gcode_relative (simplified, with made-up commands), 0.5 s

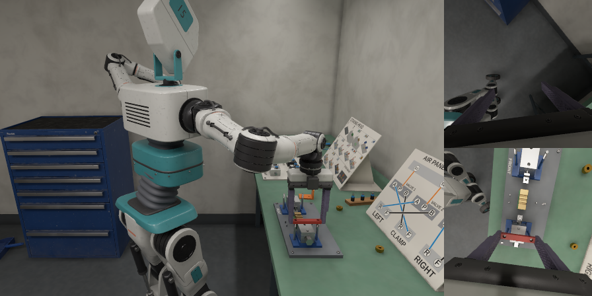R 234 -499 96, 0 0 -100, 71 -70 0, 91. L 345 369 210, 0 0 -100, 98 17 0, 128. Base. Camera -550 -954 602, 65 70 -29, 73 -68 -2

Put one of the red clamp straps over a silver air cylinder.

T1 G91 G1 X0.0 Y0.0 Z-16.7 A0.0 B0.0 C0.0 S80.0
